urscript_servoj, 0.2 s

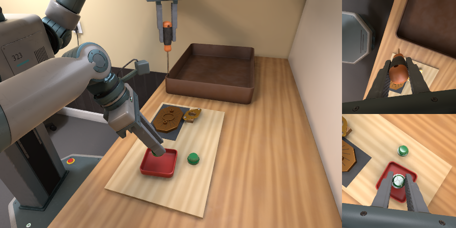R joints 101 57 -90 127 -103 77 56, 589 -240 881, 45 14 -88, 29 -96 0, 26. L joints 145 19 -133 92 -38 77 153, 573 125 1050, 0 0 -100, 96 29 0, 33. Torso joints 521. Base. Camera 674 -622 1256, -10 81 -58, 99 11 -2
servoj([1.7564, 0.9909, -1.5691, 2.2195, -1.8002, 1.3485, 0.9718]) # right
rq_move(202) # right
servoj([2.5364, 0.3253, -2.3252, 1.6133, -0.6572, 1.3360, 2.6770]) # left
rq_move(190) # left
set_torso([0.521])
set_base([0.000, 0.000, 0.0000])

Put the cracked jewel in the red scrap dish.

servoj([1.7255, 0.9905, -1.5804, 2.2263, -1.8389, 1.3319, 0.9837]) # right
rq_move(208) # right
rq_move(255) # left
set_base([0.000, 0.000, 0.0001])
